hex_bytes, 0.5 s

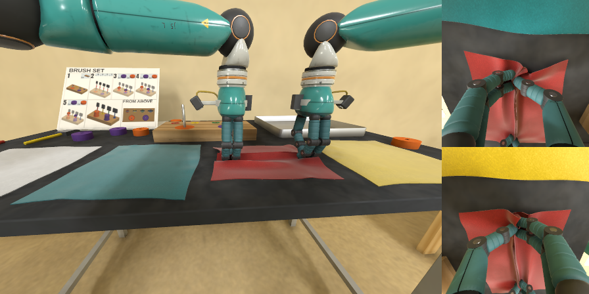R 201 134 331, 1 100 -2, 7 -2 -100, 0, tips 0 -5 142, 12 7 144, -12 7 145. L 20 135 318, -1 100 -1, -5 1 100, 0, tips 0 5 143, 12 -8 145, -12 -7 145. Base. Head 0 20. Camera 152, 0 34 94, 100 0 0

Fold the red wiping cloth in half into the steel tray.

7FA8105F1800800800FFF8008008008008008008007F27FE8067FD5E7800800800FFF800800800800800800800800800800800800800800
